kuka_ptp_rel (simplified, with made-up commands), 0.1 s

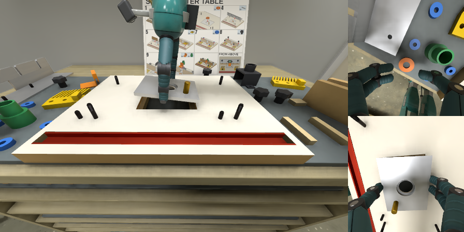R joints 95 35 -66 100 -98 91 -94, 443 17 74, 0 8 -100, 100 -3 -1, 94, tips 0 -57 146, 12 55 147, -12 55 147. L joints 65 108 -64 137 -92 65 -10, 316 360 47, 0 0 -100, 49 -87 0, 46, tips 0 32 130, 12 -31 130, -12 -31 130. Torso joints 430. Base. Head 0 38. Camera 189 0 177, 79 0 -62, 0 -100 0

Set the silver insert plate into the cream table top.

R: PTP_REL {A1 -0.07, A2 -0.12, A3 -0.11, A4 -0.11, A5 -0.13, A6 -0.10, A7 -0.01}
R: GRIP(79.8)
L: PTP_REL {A1 -0.02, A2 0.02, A3 -0.02, A4 -0.04, A5 0.01, A6 -0.05, A7 -0.07}
L: GRIP(46.0)
